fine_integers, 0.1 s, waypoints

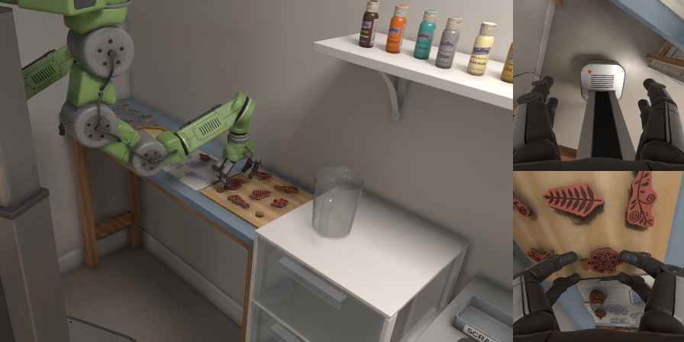R 448 -401 41, 17 4 -99, -80 59 -11, 56, tips 19 -36 136, 18 36 136, -18 36 136, -18 -36 136. L 315 46 149, 0 0 -100, 0 -100 0, 126, tips 18 74 147, 18 -74 147, -18 -74 147, -18 74 147. Base. Camera -806 -842 784, 84 26 -47, 33 -94 7
44810,-40076,4131,-13542,26467,-571,5606,1853,-3598,13618,1842,3608,13642,-1842,3622,13644,-1842,-3629,13647,31493,4556,14859,-31402,2,27,12610,1842,7401,14657,1842,-7409,14653,-1842,-7409,14653,-1842,7409,14653,0,0,0

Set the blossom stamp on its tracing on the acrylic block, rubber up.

44540,-38687,4131,-13417,26705,-744,5632,1852,-3605,13616,1842,3623,13695,-1842,3613,13647,-1842,-3693,13651,31448,4602,14886,-31419,10,-2,12610,1842,7401,14657,1842,-7409,14653,-1842,-7409,14653,-1842,7409,14653,-32,11,8
